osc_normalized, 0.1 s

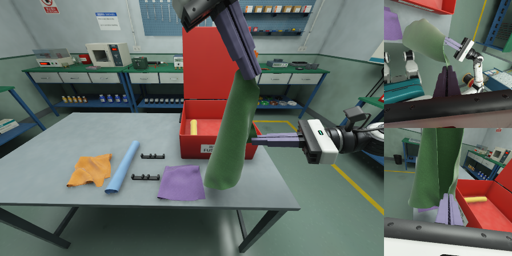R 469 -205 1042, 36 87 -33, 93 -36 8, 2. L 421 -112 1262, -16 -55 -82, 31 -81 49, 2. Base. Head 0 36. Camera 157 0 1318, 81 0 -59, 0 -100 0

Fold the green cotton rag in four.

[-0.019, -0.037, 0.024, -0.050, 0.007, 0.016, 1.00, -0.007, 0.013, -0.005, -0.001, -0.080, -0.080, 1.00, 0.000, 0.000, 0.000, 0.000, 0.000]
